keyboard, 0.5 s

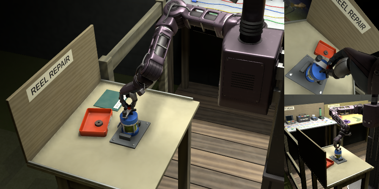R -102 943 1213, 1 100 -1, -90 1 43, 11, tips 12 28 104, 20 50 105, 5 54 105, -8 33 52, -17 33 47. Base. Camera 1075, -3 59 81, 100 6 0

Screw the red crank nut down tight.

> a1 s1 e48 x11 thumb -1 -3 1 index 1 2 0 middle 1 0 0 ring 0 0 -1 little 0 0 -1
